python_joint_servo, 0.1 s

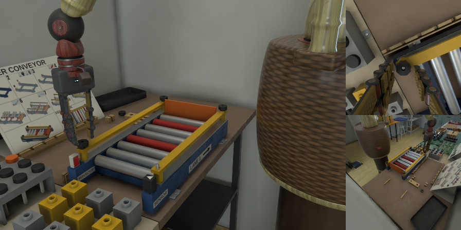R joints -51 42 34 71 0 33 50, 439 501 142, 0 0 -100, 2 -100 0, 37. Torso joints 415. Base. Camera -318 766 487, 74 -56 -36, -61 -79 -2
arm.servo_j([-0.884, 0.729, 0.599, 1.232, 0.005, 0.572, 0.864])
arm.gripper.move(0.037)
torso.move(0.415)
base.move(0.000, 0.000, 0.000)

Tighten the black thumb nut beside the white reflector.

arm.servo_j([-0.884, 0.745, 0.599, 1.222, 0.005, 0.565, 0.863])
